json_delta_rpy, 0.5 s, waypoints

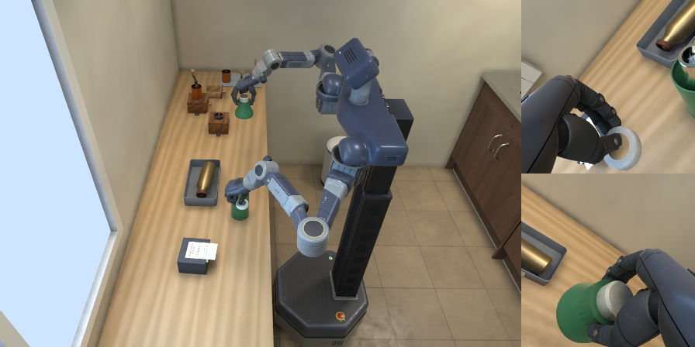R 439 -350 363, 0 0 -100, 100 -8 0, 50, tips 15 15 124, 24 80 126, 6 80 126, -10 43 56, -22 42 51. L 456 149 236, 0 0 -100, -94 34 0, 4, tips 15 -36 125, 24 -56 126, 6 -55 125, -10 -41 61, -22 -40 55. Base. Camera 416 1204 1346, -3 -74 -67, -100 1 3

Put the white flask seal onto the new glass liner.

{"right": {"position": {"x": 0.0, "y": -0.4, "z": -0.2}, "rotation": {"roll": 0.1, "pitch": 0.0, "yaw": 0.0}, "grip": 0.37, "thumb": {"thumb_x": 2.8, "thumb_y": 41.0, "thumb_z": -14.0}, "index": {"index_x": -1.7, "index_y": -22.6, "index_z": -4.3}, "middle": {"middle_x": 0.6, "middle_y": -20.6, "middle_z": -5.3}, "ring": {"ring_x": -0.1, "ring_y": 0.2, "ring_z": -0.1}, "little": {"little_x": 0.4, "little_y": 0.0, "little_z": -0.1}}, "left": {"position": {"x": 22.1, "y": -121.5, "z": 17.8}, "rotation": {"roll": -0.3, "pitch": 0.2, "yaw": -17.3}, "grip": 0.00, "thumb": {"thumb_x": 0.2, "thumb_y": -4.1, "thumb_z": -1.4}, "index": {"index_x": -0.6, "index_y": 3.0, "index_z": -1.0}, "middle": {"middle_x": -0.1, "middle_y": 2.7, "middle_z": -1.1}, "ring": {"ring_x": -0.1, "ring_y": 0.2, "ring_z": 0.3}, "little": {"little_x": 0.3, "little_y": 0.0, "little_z": -0.2}}, "base": {"forward": -0.1, "left": 0.0, "turn_left": 0.0}}
